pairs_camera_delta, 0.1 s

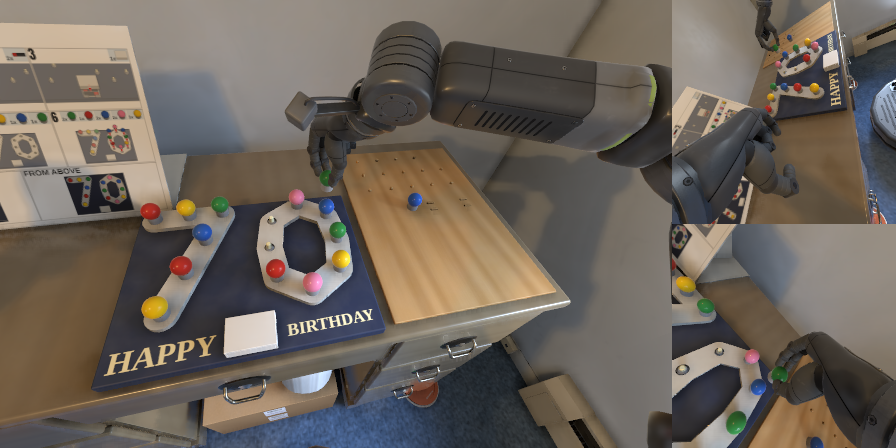R -14 -85 474, -8 65 75, -48 -69 54, 19, tips 15 31 124, 25 64 125, 7 65 125, -10 42 56, -22 42 51. L -426 60 247, -7 65 75, -73 48 -48, 32, tips 16 -15 108, 16 -79 109, 6 -44 74, -10 -40 66, -21 -39 59. Base. Head -15 33. Camera 410, 8 -66 -75

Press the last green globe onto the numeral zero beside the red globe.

R: position x=-47 y=+36 z=-35 rotation rx=-0.3 ry=+0.0 rz=+0.0 grip=-14 thumb thumb_x=+1 thumb_y=+16 thumb_z=-5 index index_x=-2 index_y=-9 index_z=-3 middle middle_x=+0 middle_y=-10 middle_z=-4 ring ring_x=+0 ring_y=+0 ring_z=+0 little little_x=+1 little_y=-1 little_z=+0 | L: position x=+0 y=+0 z=+0 grip=+1 thumb thumb_x=+0 thumb_y=+0 thumb_z=+1 index index_x=+0 index_y=-1 index_z=+0 middle middle_x=+0 middle_y=+0 middle_z=+0 ring ring_x=+0 ring_y=+0 ring_z=+0 little little_x=+0 little_y=+0 little_z=+0 | base forward=+0 left=+0 turn_left=+0.0 | head pan=+0.1 tilt=-0.1
